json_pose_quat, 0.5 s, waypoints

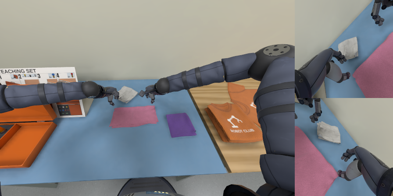R 571 -45 67, 5 0 -100, 93 36 5, 38, tips 15 20 124, 24 74 125, 7 74 125, -10 40 66, -22 39 59. L 567 183 68, 5 0 -100, -97 23 -5, 39, tips 15 -20 124, 23 -74 126, 6 -74 125, -10 -40 66, -22 -39 60. Base. Head -3 46. Camera 131 -4 532, 70 -4 -72, -5 -100 0
{"right": {"position": [0.571, -0.045, 0.067], "rotation": [0.021, 0.567, 0.824, 0.016], "gripper": 0.038, "thumb": [0.015, 0.020, 0.124], "index": [0.024, 0.074, 0.125], "middle": [0.007, 0.074, 0.125], "ring": [-0.010, 0.040, 0.066], "little": [-0.022, 0.039, 0.059]}, "left": {"position": [0.567, 0.183, 0.068], "rotation": [0.019, -0.622, 0.783, -0.016], "gripper": 0.039, "thumb": [0.015, -0.020, 0.124], "index": [0.023, -0.074, 0.126], "middle": [0.006, -0.074, 0.125], "ring": [-0.010, -0.040, 0.066], "little": [-0.022, -0.039, 0.060]}, "base": [0.000, 0.000, 0.000], "head": [-0.051, 0.800]}

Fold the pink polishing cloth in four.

{"right": {"position": [0.550, -0.046, 0.094], "rotation": [0.022, 0.567, 0.823, 0.016], "gripper": 0.044, "thumb": [0.015, 0.018, 0.124], "index": [0.024, 0.076, 0.125], "middle": [0.007, 0.076, 0.125], "little": [-0.021, 0.039, 0.059]}, "left": {"position": [0.546, 0.183, 0.094], "rotation": [0.020, -0.622, 0.783, -0.017], "gripper": 0.043, "thumb": [0.015, -0.018, 0.124], "index": [0.023, -0.076, 0.126], "middle": [0.006, -0.076, 0.125], "little": [-0.021, -0.039, 0.060]}}
